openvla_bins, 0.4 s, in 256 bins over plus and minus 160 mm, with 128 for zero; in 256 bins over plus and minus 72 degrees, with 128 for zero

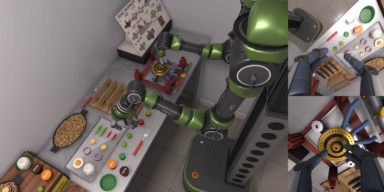R 99 -199 1447, 10 60 80, 46 69 -57, 39, tips 0 -29 145, 12 28 147, -12 28 147. L -81 138 1078, 9 59 80, -96 26 -9, 39, tips 0 28 145, 12 -28 146, -12 -27 147. Base. Camera 2011, -9 -59 -80

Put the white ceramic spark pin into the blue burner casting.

115 137 106 127 123 122 60 128 132 128 128 124 128 128 124 128 128 128 128 128 128 128 78 128 128 128 128 128 128 128 128 128 128 128 128
